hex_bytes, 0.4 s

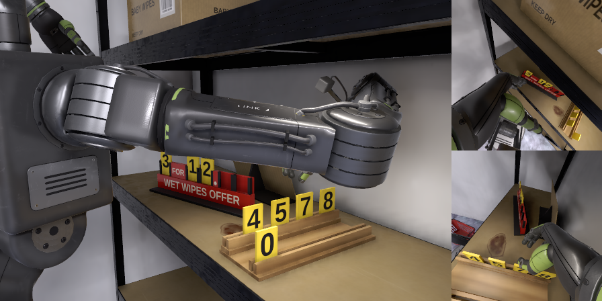R 149 192 757, -39 90 -18, -42 0 91, 31, tips 15 24 124, 24 70 125, 6 70 125, -10 40 66, -21 39 59. L -322 -66 888, 71 63 -33, -3 -43 -90, 96, tips 15 12 123, 21 -106 124, 4 -106 125, -13 -107 122, -28 -104 102. Base. Camera 318, 0 18 98, 100 1 0

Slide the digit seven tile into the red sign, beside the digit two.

7836E482189C7F76D9ACD800800800800800800800800800800800800800800800800800800800800800000800800800800800800800800800800800800800800800800800800
